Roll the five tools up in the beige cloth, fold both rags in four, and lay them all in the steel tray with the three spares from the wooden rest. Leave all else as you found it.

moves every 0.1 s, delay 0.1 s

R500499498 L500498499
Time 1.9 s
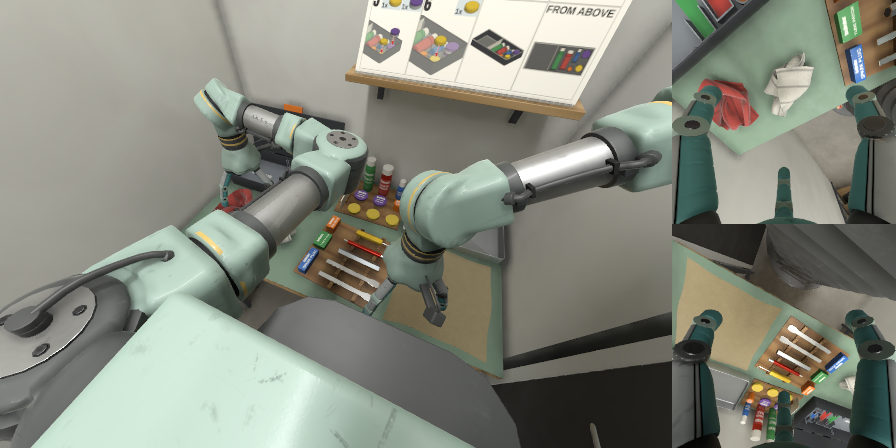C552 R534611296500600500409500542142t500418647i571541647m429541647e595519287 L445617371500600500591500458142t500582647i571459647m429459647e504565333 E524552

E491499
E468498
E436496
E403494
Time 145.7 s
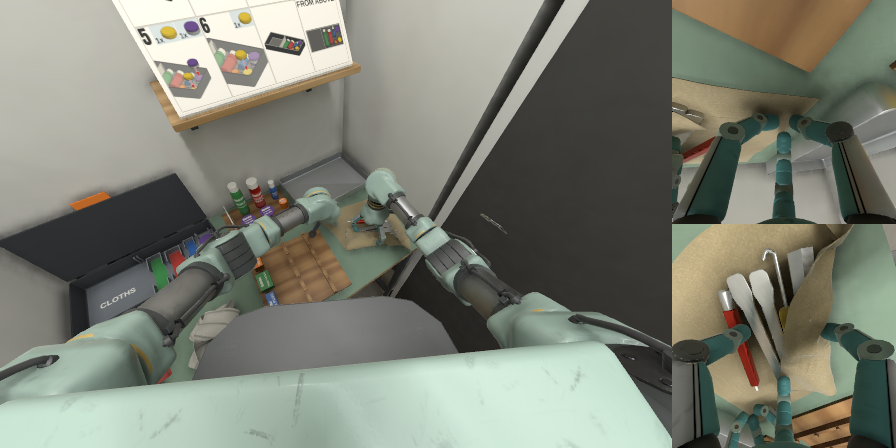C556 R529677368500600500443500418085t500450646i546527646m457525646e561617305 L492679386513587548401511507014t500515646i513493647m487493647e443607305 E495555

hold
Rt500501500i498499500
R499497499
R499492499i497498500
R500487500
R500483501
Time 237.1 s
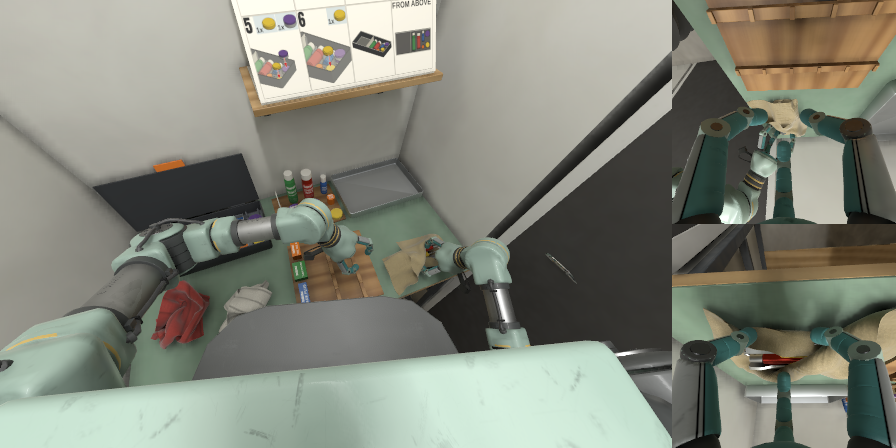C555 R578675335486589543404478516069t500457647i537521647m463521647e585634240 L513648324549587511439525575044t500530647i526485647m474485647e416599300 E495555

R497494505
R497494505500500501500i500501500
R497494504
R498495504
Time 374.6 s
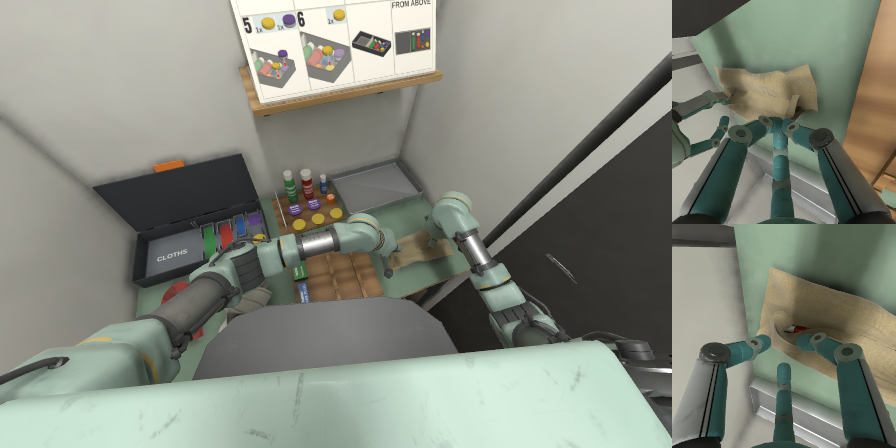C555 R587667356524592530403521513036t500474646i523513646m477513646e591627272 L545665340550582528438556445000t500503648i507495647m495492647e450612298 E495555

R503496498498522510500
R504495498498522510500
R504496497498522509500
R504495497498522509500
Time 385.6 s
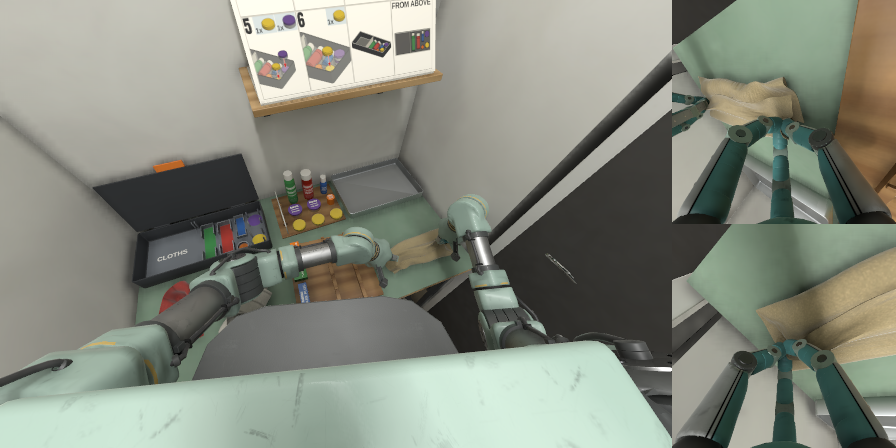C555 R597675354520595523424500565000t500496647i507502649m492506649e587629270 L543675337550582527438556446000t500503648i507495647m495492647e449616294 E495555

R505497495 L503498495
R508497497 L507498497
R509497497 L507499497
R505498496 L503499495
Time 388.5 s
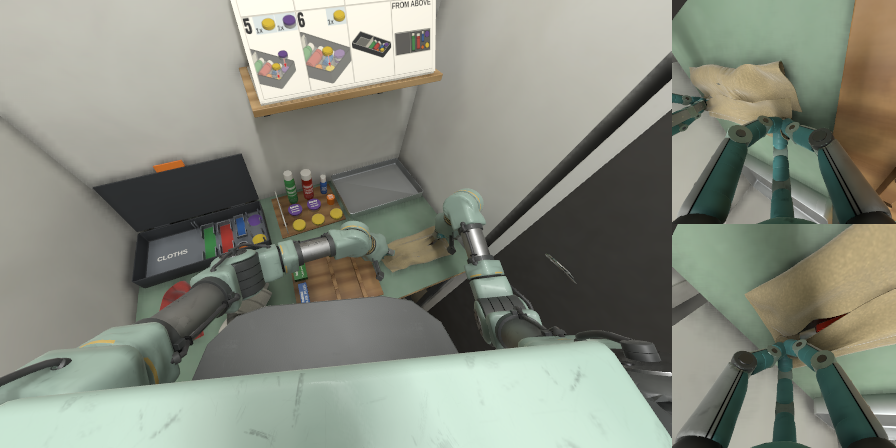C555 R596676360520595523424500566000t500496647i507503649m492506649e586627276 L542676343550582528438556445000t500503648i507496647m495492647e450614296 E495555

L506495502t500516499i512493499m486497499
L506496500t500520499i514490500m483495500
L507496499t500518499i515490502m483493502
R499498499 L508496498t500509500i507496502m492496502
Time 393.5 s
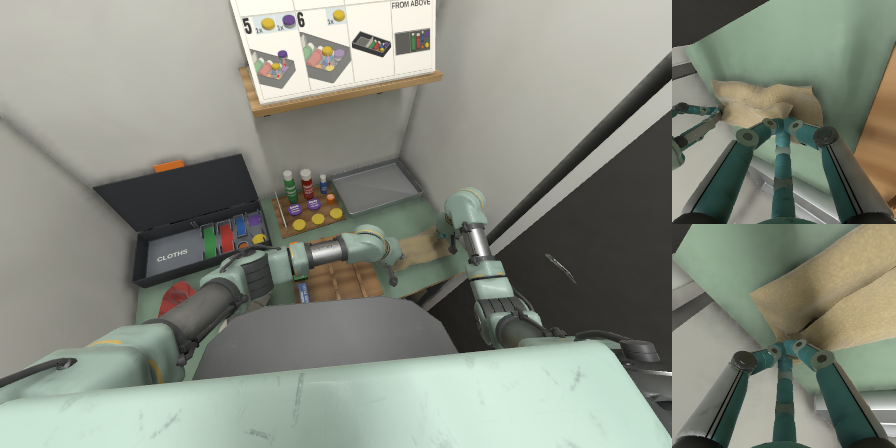C555 R596673358520595523424500565000t500496647i507503649m492506649e586628275 L549672337550582528438556445000t500507648i504497648m494495649e453614295 E495555

R502490490 L494491493
R503491489 L495492492
R502491489 L494492492
R503492489 L494492492
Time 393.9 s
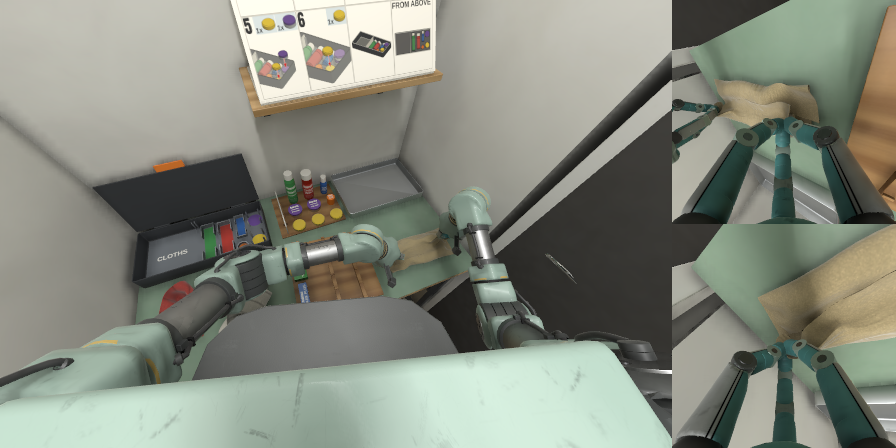C556 R594669354520595523424500565000t500496647i507503649m492506649e584627271 L544668333550582528438556445000t500507648i504497648m494495649e448613293 E495555

R501493491 L495493493
hold
hold
hold
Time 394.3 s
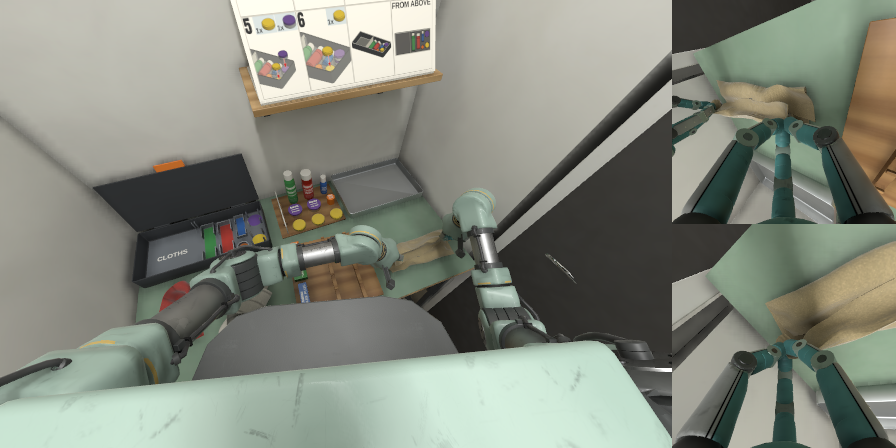C555 R598668353520595523424500566000t500496647i507503649m492506649e587629271 L546668333550582528438556445000t500507648i504497648m494495649e449615295 E495555

hold
hold
R501494496 L499495496
R503491494 L499492494
R504491492e499502498 L499493491
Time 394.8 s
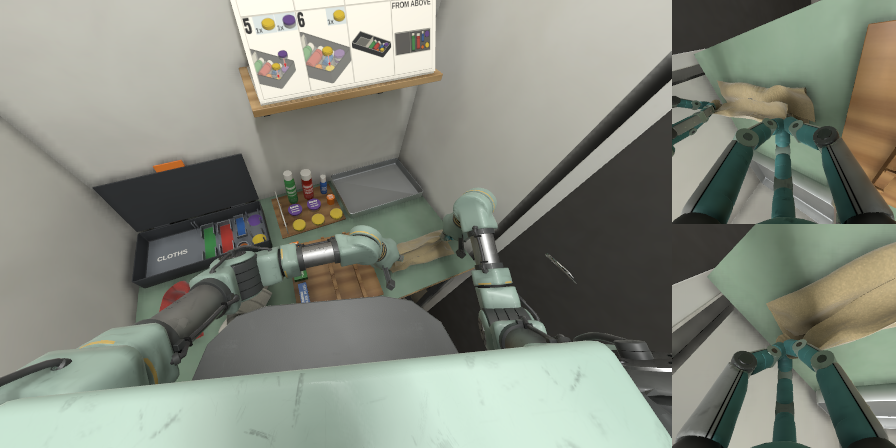C555 R598668353520595523424500566000t500496647i507503649m492506649e588629270 L546667332550582528438556445000t500507648i504497648m494495649e449615295 E495555

R503494492 L501496490
R501497493 L501500490
R501499493 L502501490
R501499494 L502501490
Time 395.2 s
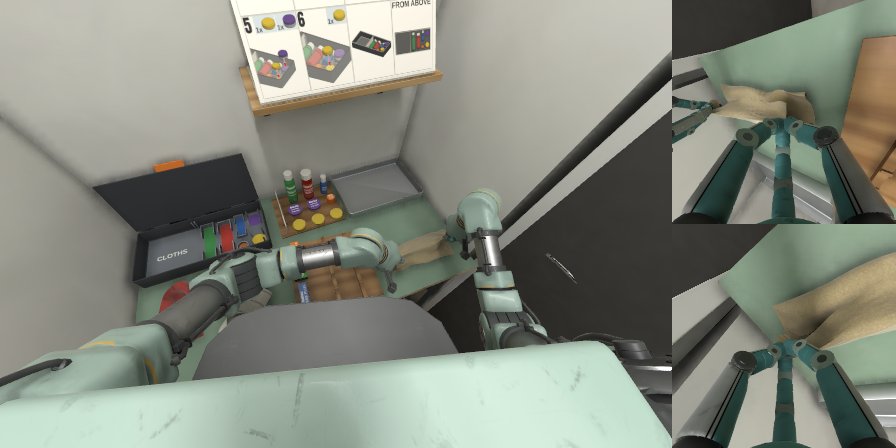C555 R599666351520595523424500566000t500496647i507503649m492506649e587630269 L546666330550582528438556445000t500507648i504497648m494495649e449615295 E495555

R501499494 L502501490
R501499495
hold
hold
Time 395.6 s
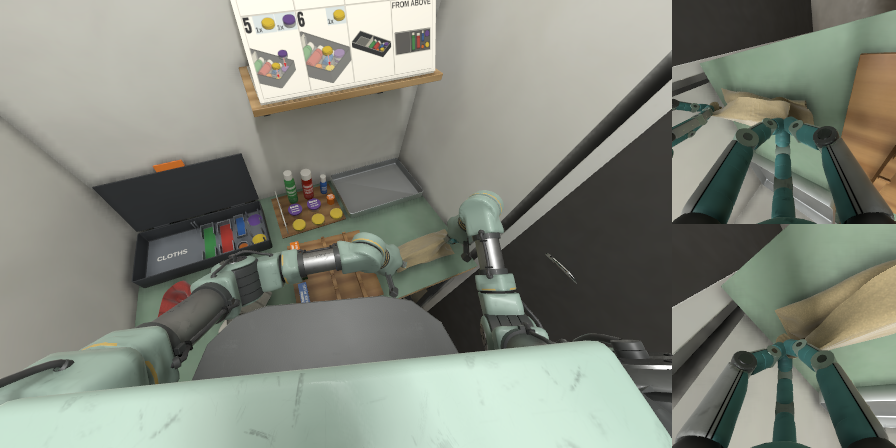C555 R600667349520595523424500566000t500496647i507503649m492506649e588630268 L547667327550582528438556445000t500507648i504497648m494495649e449617293 E495555

hold
R499498499
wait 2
R500500497 L499501497
R500503495 L500503495
R501505493 L501505493
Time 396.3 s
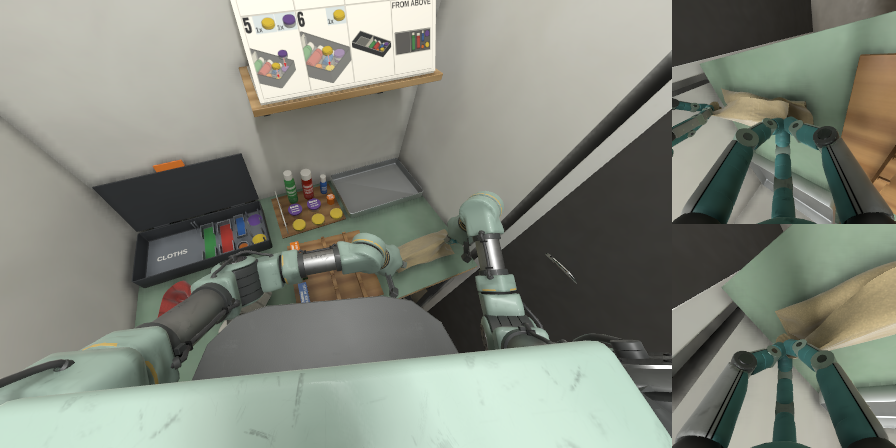C555 R600667349520595523424500566000t500496647i507503649m492506649e588630267 L547668327550582528438556445000t500507648i504497648m494495649e449617293 E495555

R501505492 L501505493
R502506493 L501506494
R501507494 L500507495
R501508495 L500508496
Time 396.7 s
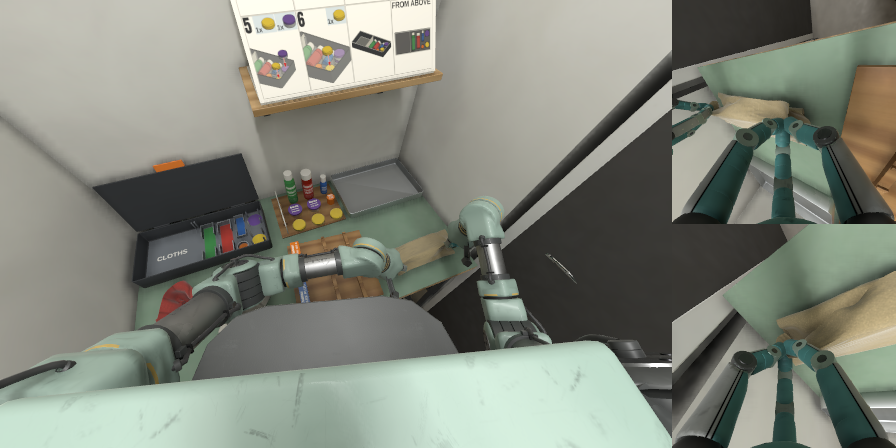C555 R600670347520595523424500566000t500496647i507503649m492506649e589631265 L548670326550582528438556445000t500507648i504497648m494495649e450618292 E495555

R500508495 L500508496
R500508496 L500508497
R500507497 L499508497
R500507498 L499508498
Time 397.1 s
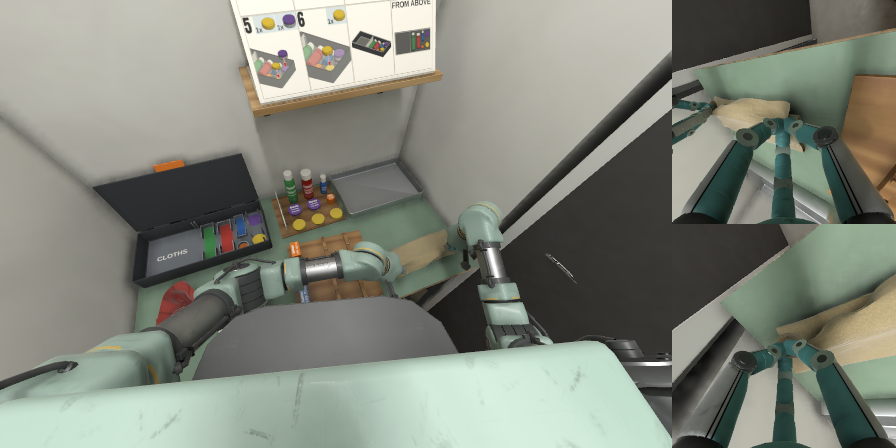C555 R601673346520595523424500566000t500496647i507503649m492506649e589631263 L548673325550582527438556445000t500507648i504497648m494495649e450619291 E495555

R500507498 L499508498
L499506499
hold
hold
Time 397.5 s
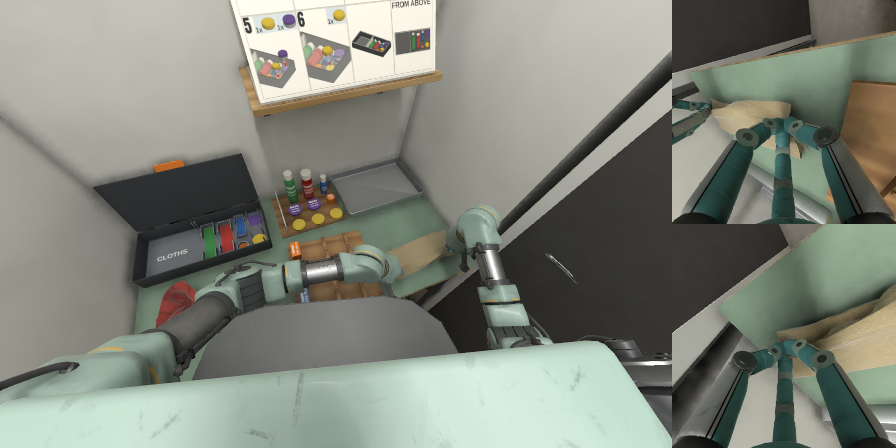C555 R601675346520595523424500566000t500496647i507503649m492506649e590631262 L548676325550582528438556445000t500507648i504497648m494495649e451620290 E495555

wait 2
R500495498
R500492497
R501489497
R501488496
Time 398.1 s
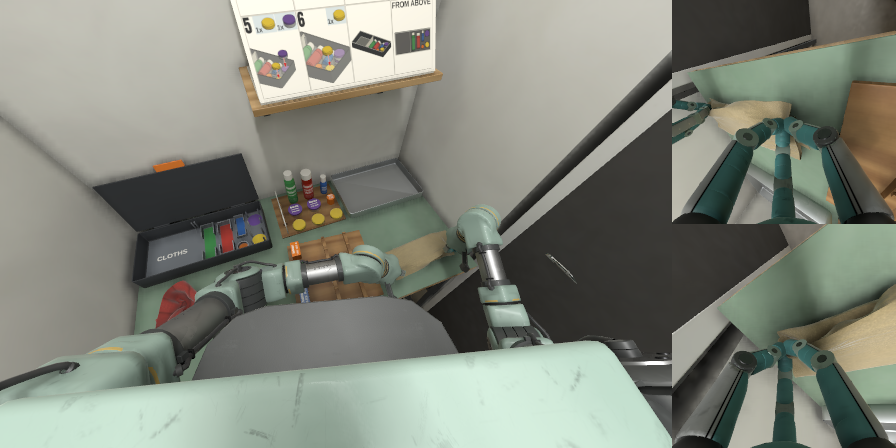C555 R601675345520595523424500565000t500496647i507503649m492506649e590631262 L548676325550582528438556445000t500507648i504497648m494495649e451620289 E495555

R501491495
R502494493
R502497492
R502498492
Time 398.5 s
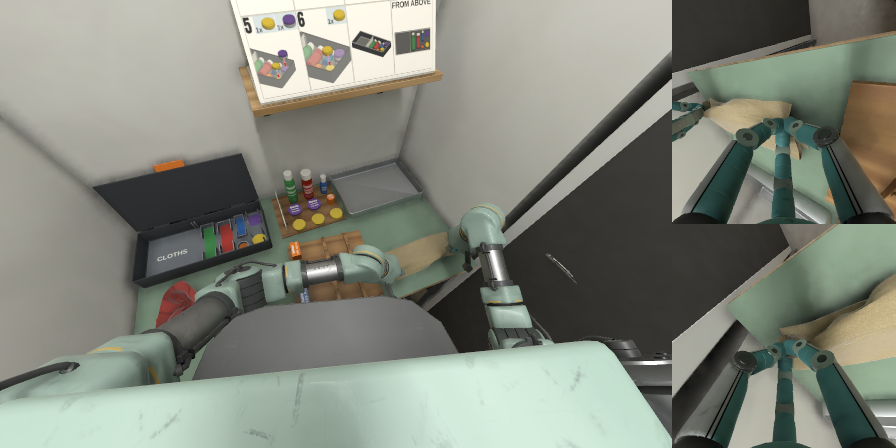C555 R602672344520595523424500566000t500496647i507503649m492506649e590631261 L548676325550582528438556445000t500507648i504497648m494495649e451620289 E495555

R501501493
R501504494
R501506495
R501506495
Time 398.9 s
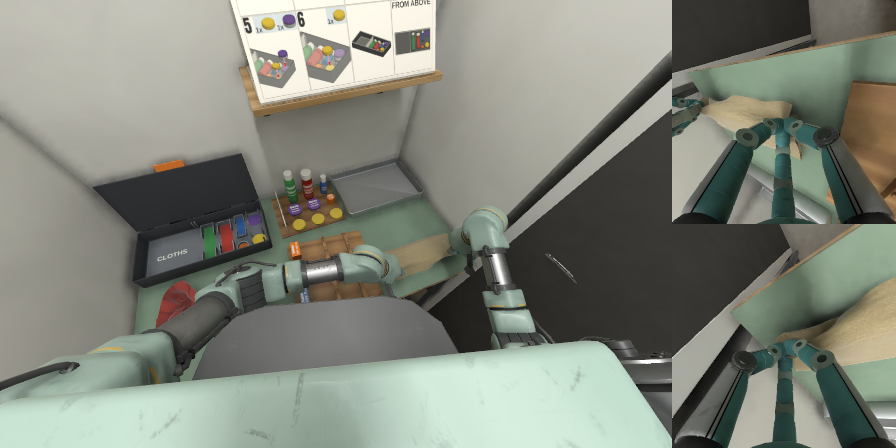C555 R602673342520595523424500566000t500496647i507503649m492506649e591631259 L548676325550582528438556445000t500507648i504497648m494495649e451620289 E495555

R500504497
hold
R499500498
hold
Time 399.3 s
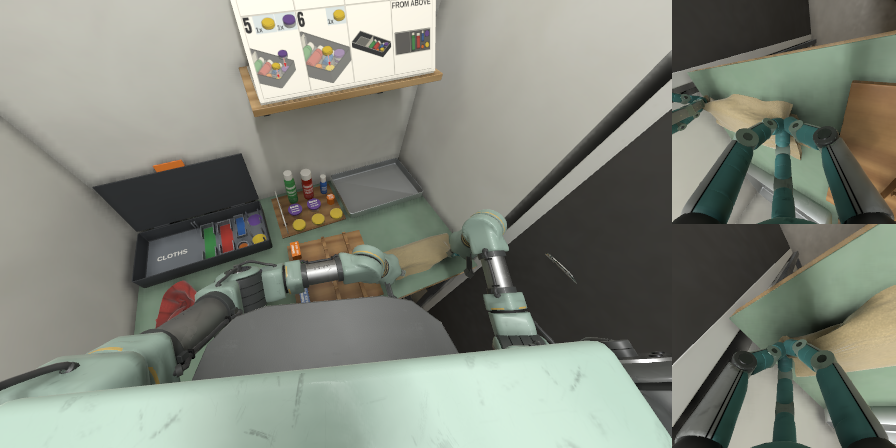C555 R603675341520595523424500566000t500496647i507503649m492506649e591631258 L548676325550582528438556445000t500507648i504497648m494495649e451620290 E495555

hold
hold
R499500499 L502499500
R500502498t500523485i469484475m532480474 L504499501t500475484i470518475m531519475
Rt500514490i478489482m523485482 L504499501t500483489i479513483m522515482
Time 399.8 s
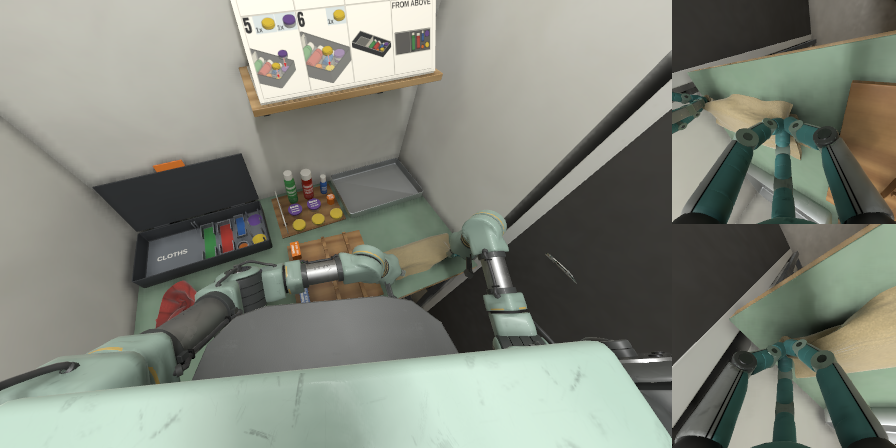C555 R602675341520595523424500566000t500496647i507503649m492506649e591631258 L548676325550582527438556445000t500507648i504497648m494495649e452620290 E495555

R500499498t500498497i495499493m506495493 L502499501t500499495i498502493m504504493
Rt500487499i508506497m493503497 L499498500t500511499i511495498m491497498
R499496499t500485500i509508499m490504498 L497496500t500512499i514493499m489495498
R499495499t500486501i510509500m488505500 L495495498t500512501i513492502m488495500
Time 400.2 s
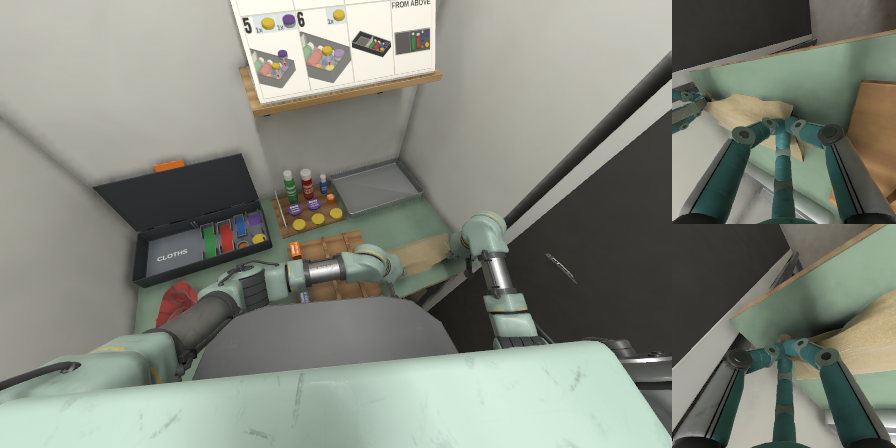C555 R603676341520595523424500566001t500493645i509503646m493506646e591631258 L549676326550582527438556445000t500510646i505497645m492495646e452620290 E495555

R499494500t500494501i506504501m493503501 L493495497t500505500i507496501m494497500
R499493499t500499500i502501500m498501500 L490494496t500501500m498499501
R498491499m501500500 L488493496t500499500
R497486500t500501500 L487489496t500499500m501500500e487496505
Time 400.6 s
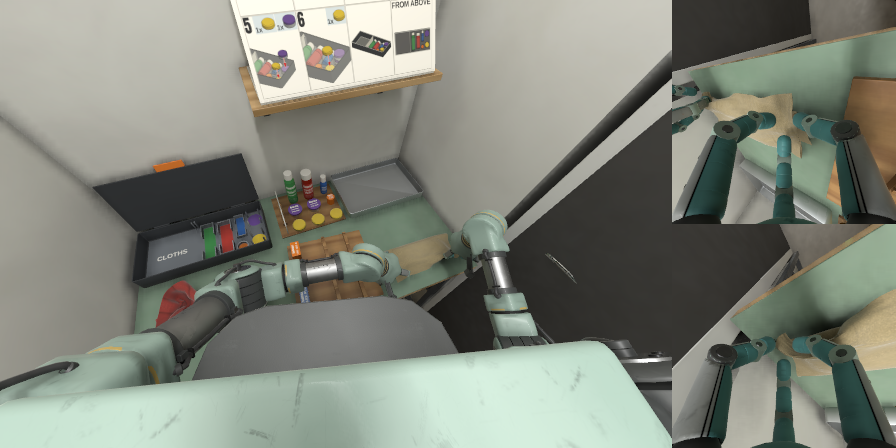C555 R603674341520595523424500565024t500480647i517510646m483510646e591631258 L547675325550582528438556445024t500520647i517490646m482490646e449620290 E495555

R496481501 L486485496
R495477501 L485483496i499500500m501500500
R494475501 L484481496
R492475502 L482478496
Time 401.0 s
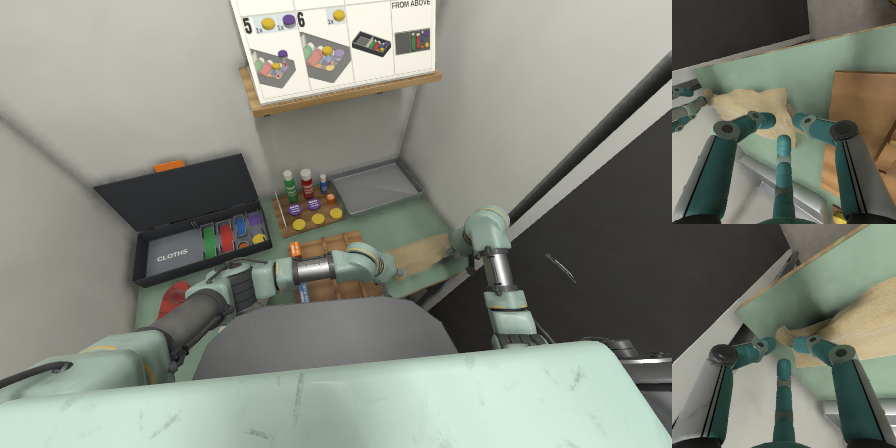C555 R602669341520595523425500566022t500481647i517510646m483510646e590631260 L542671324550582528438556445023t500519647i517490646m483490647e444619291 E495555

R490475503 L481474496
R488476504 L479472496
R487475505 L479471497
R487476504 L478471497
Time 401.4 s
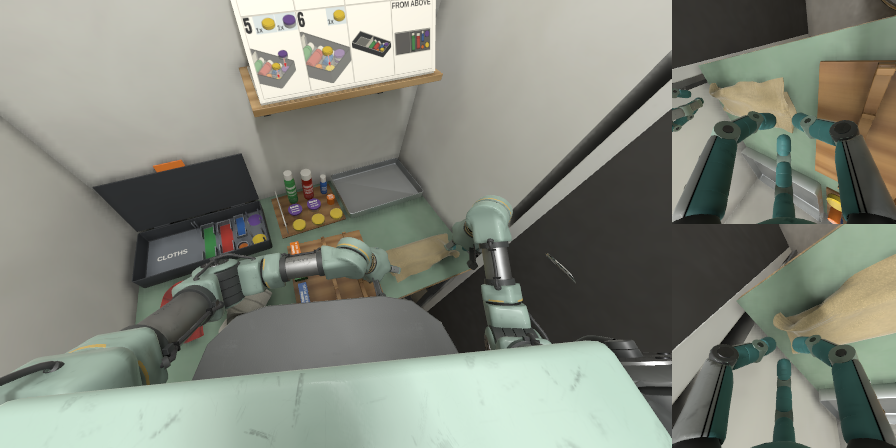C555 R596661341520595523424500565022t500481647i517510646m484510646e585630262 L534662322550582528438556445022t500519647i516490646m484490647e436616290 E495555

R487476504 L480472498
R490483502 L485480497
hold
hold
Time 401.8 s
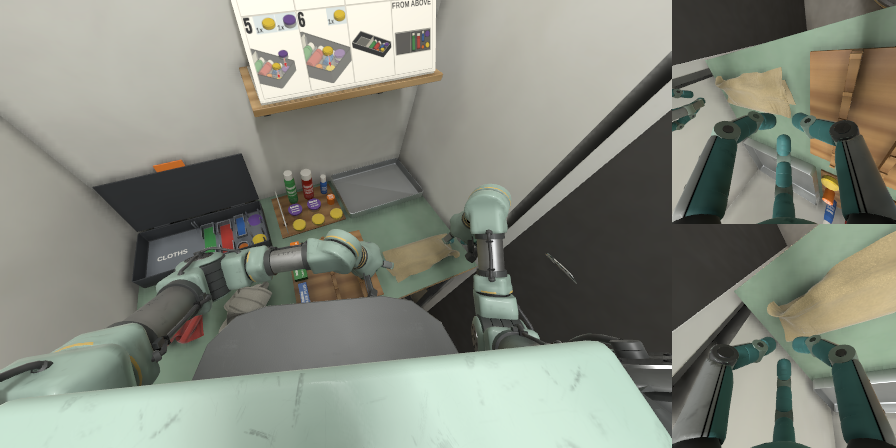C555 R592653343520595523424500565022t500481647i517510646m484510646e580630267 L527654321550582528438556445022t500519647i516490646m484490647e429612293 E495555

L499498499
hold
hold
R499498499
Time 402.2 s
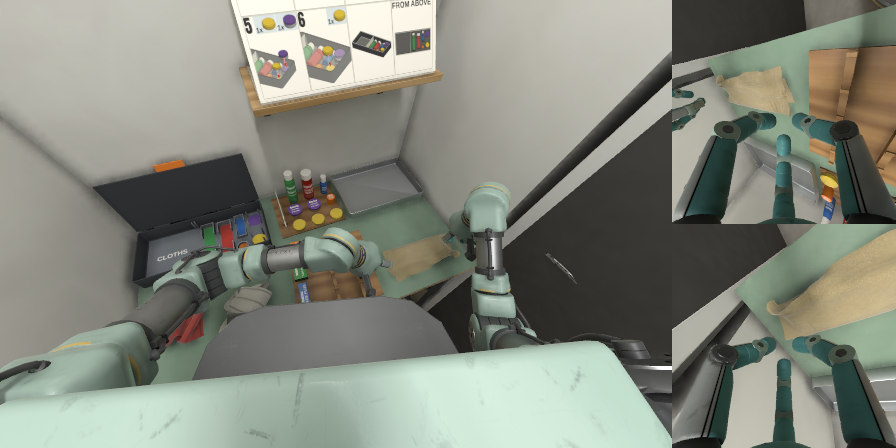C555 R592653343520595523424500565022t500481647i517510646m484510646e580631267 L527653321550582528438556445022t500519647i516490646m484490647e429612293 E495555

hold
L499499500
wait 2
L500499499
R499498499
hold
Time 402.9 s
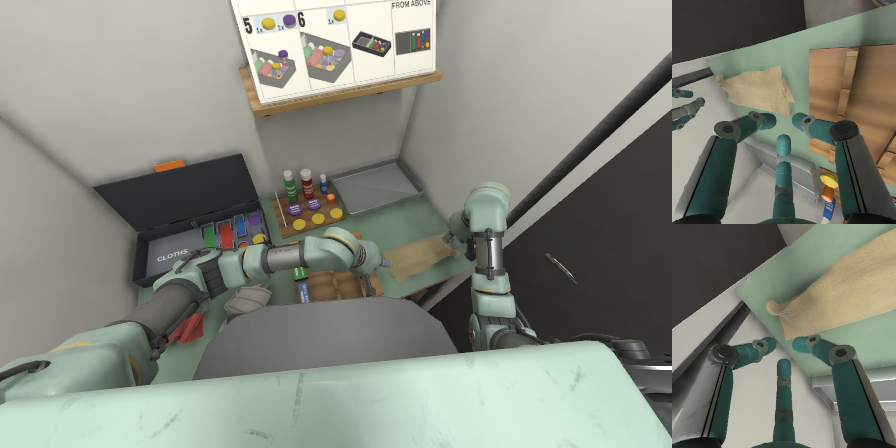C555 R592653343520595523424500565022t500481647i517510646m484510646e580630267 L527653321550582528438556445022t500519647i516490646m484490647e429612293 E495555

hold
B500501504
B501504517
B501508534
B502511550
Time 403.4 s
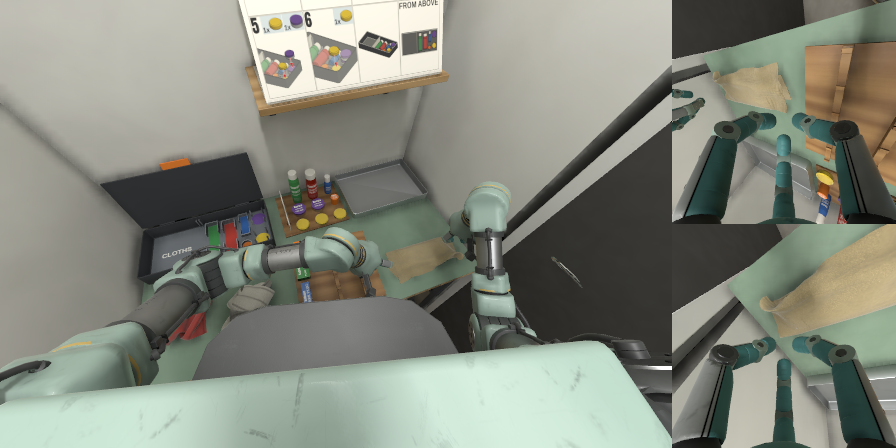C555 R589653344520595524423500564022t500481647i517510646m484510646e579630267 L525653322549582529439556444022t500519647i516490646m484490647e428612293 E495555

B502514560
B502515565
B502515564
B502513557
